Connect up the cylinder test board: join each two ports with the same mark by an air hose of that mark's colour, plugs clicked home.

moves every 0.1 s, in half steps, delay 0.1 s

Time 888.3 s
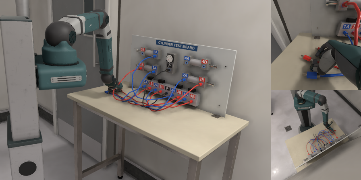C518 R471634654466576555585500552006t517533605i518564608m506544574e456513579

Rt500496503
hold
Rt499496503
Rt499496503
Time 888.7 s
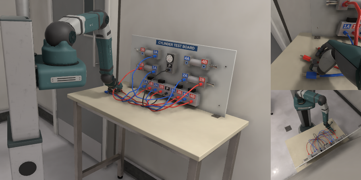C518 R470634654466576555585500552007t518532605i518564608m506544574e456513579

R500504500t499495503
Rt498495503
Rt498495503
hold
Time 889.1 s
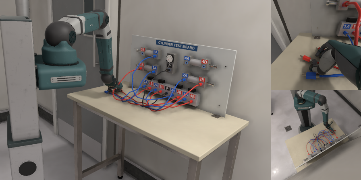C518 R471634654466576555585500552008t518531606i518564608m506544574e456513579

R498504500t498496503
R498498500
R497494497
R493496496
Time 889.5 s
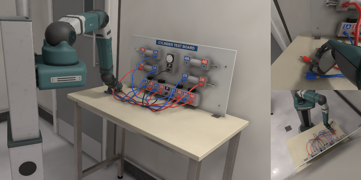C518 R470633654466576555585500552009t517530607i518564608m506544574e456513579

R491500496500498500500
R491504496
R493506496t499499500
R497510497
